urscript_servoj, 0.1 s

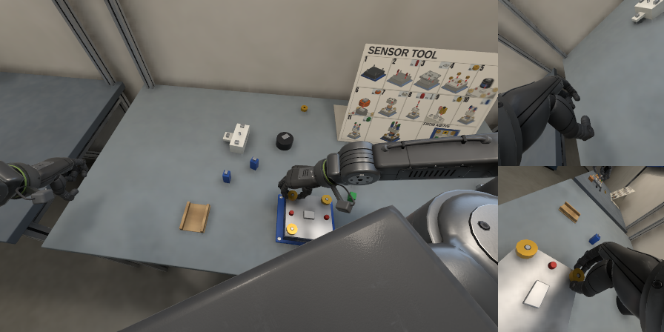R joints 85 94 -125 143 50 -31 10, 291 -231 64, 0 0 -100, 63 77 0, 20, tips 12 22 104, 20 55 106, 5 55 105, -8 36 47, -18 35 43. L joints 106 70 -124 118 63 -39 38, 491 256 132, 0 0 -100, -92 40 0, 20, tips 14 -17 90, 14 -62 92, 5 -36 62, -9 -34 55, -18 -32 50. Torso joints 746. Base. Head -23 57. Camera 117 -27 582, 50 -21 -84, -39 -92 0
servoj([1.4917, 1.6375, -2.1841, 2.4984, 0.8779, -0.5325, 0.1714]) # right
rq_move(191) # right
set_thumb([0.012, 0.022, 0.104]) # right
set_index([0.020, 0.055, 0.106]) # right
set_middle([0.005, 0.055, 0.105]) # right
set_ring([-0.008, 0.036, 0.047]) # right
set_little([-0.018, 0.035, 0.043]) # right
servoj([1.8535, 1.2166, -2.1626, 2.0629, 1.0976, -0.6729, 0.6616]) # left
rq_move(193) # left
set_thumb([0.014, -0.017, 0.090]) # left
set_index([0.014, -0.062, 0.092]) # left
set_middle([0.005, -0.036, 0.062]) # left
set_ring([-0.009, -0.034, 0.055]) # left
set_little([-0.018, -0.032, 0.050]) # left
set_torso([0.746])
set_base([0.000, 0.000, 0.0000])
set_head([-0.3987, 0.9983])

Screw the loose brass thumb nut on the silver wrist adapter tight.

servoj([1.4847, 1.6318, -2.1622, 2.4749, 1.0145, -0.5234, -0.0032]) # right
rq_move(187) # right
set_thumb([0.013, 0.022, 0.104]) # right
set_index([0.020, 0.056, 0.106]) # right
set_middle([0.005, 0.056, 0.105]) # right
rq_move(191) # left
set_thumb([0.014, -0.016, 0.091]) # left
set_index([0.015, -0.062, 0.091]) # left
set_little([-0.017, -0.032, 0.049]) # left
set_base([0.000, 0.000, -0.0001])
